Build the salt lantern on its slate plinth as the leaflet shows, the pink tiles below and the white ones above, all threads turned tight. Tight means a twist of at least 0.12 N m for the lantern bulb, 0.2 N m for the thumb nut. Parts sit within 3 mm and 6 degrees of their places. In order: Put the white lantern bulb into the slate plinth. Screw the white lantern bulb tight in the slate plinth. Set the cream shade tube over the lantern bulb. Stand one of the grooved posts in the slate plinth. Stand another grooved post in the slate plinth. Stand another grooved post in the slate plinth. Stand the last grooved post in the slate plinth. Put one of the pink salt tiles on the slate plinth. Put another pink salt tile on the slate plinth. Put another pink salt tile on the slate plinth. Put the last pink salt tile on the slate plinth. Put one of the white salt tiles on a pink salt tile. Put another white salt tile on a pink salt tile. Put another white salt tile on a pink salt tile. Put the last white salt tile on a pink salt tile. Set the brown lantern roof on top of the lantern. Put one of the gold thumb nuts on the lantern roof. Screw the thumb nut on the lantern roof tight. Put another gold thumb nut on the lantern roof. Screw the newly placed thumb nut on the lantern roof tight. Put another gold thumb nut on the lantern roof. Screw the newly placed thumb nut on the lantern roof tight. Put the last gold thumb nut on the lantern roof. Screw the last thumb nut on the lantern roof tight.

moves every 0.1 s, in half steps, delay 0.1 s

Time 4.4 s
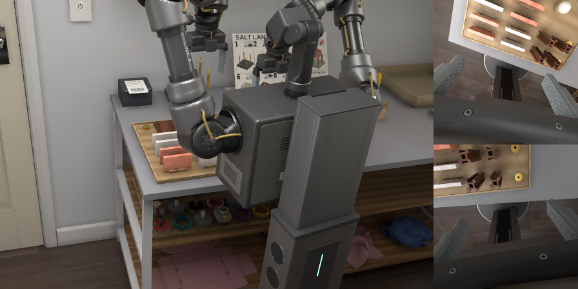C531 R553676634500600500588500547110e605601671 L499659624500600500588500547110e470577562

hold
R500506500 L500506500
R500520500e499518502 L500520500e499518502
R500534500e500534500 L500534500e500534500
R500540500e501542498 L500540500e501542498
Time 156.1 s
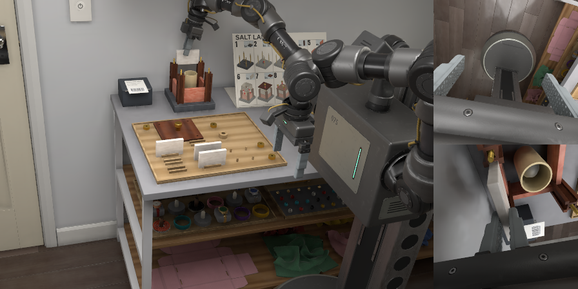C531 R478695751476597491532500405011e542632703 L554668522500600500466500594110e612586485

R500516497
R501534498
R502550501
R502556501
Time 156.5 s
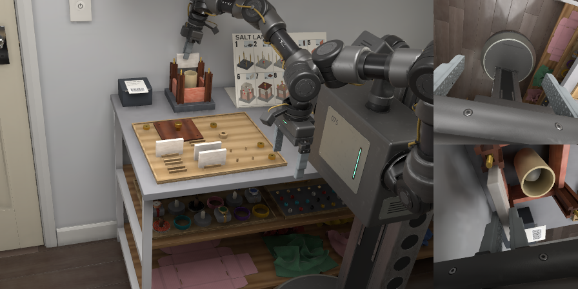C531 R478700750476597491532500405011e543633705 L554668521500600500466500594110e612586485

R500544500
R500526497
R501512498
R501506498500500500510
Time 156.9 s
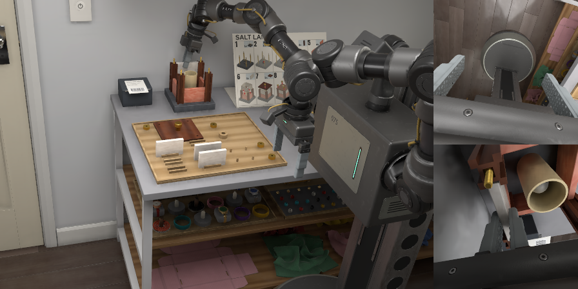C531 R478709750476597491532500405011e544637708 L554668522500600500466500594110e612586485

R502502501500500500509
hold
R500500500
hold
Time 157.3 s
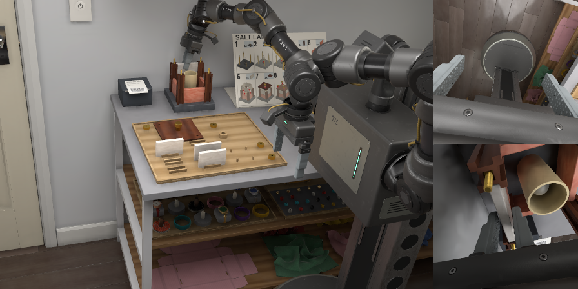C531 R478710751476597491532500405020e544637708 L554668522500600500466500594110e612586485

hold
hold
R500474500
R500446497
R501414486501500498500
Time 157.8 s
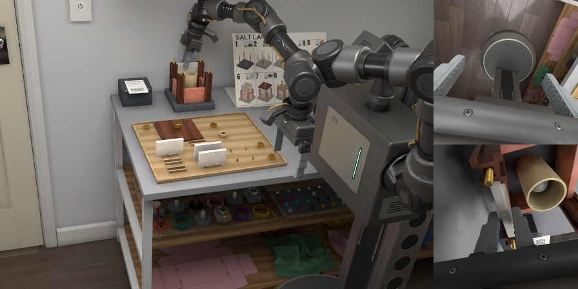C531 R478706751475597491532500405020e544637707 L554668522500600500466500594110e612586485

R502398468
R499410439502498497500e505438464
R499440410502498494500
R497474386502498491500
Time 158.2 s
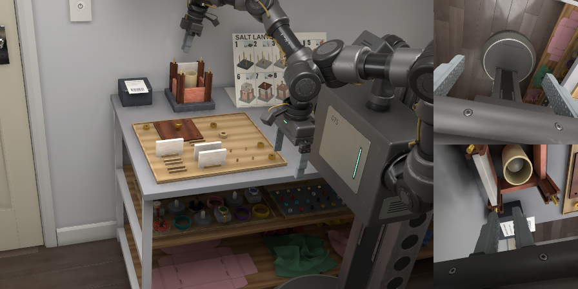C531 R478688741477597493533501406020e545625701 L554668521500600500466500594110e612586485

R498498372502500491510
R498510365502498491500
R500514366502498491500
R498514365502498491500
